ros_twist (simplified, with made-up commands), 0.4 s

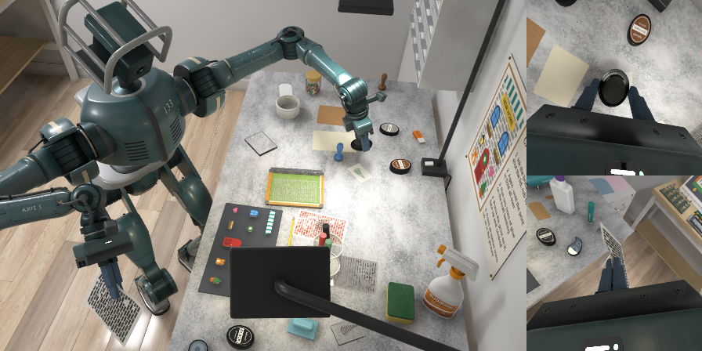R 471 -318 224, 73 -27 -63, 8 -88 47, 0. L 455 524 120, 13 23 -96, 88 -48 0, 52. Base. Camera 1036 -386 1086, -52 44 -73, 67 75 -2

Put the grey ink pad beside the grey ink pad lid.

right_twist: {linear: {x: 0.000, y: 0.000, z: 0.000}, angular: {x: 0.00, y: 0.00, z: 0.00}}
right_gripper: {position: 0.000}
left_twist: {linear: {x: -0.032, y: 0.023, z: 0.001}, angular: {x: 0.00, y: -0.01, z: 0.08}}
left_gripper: {position: 0.042}
cmd_vel: {linear: {x: -0.003, y: 0.008}, angular: {z: -0.075}}
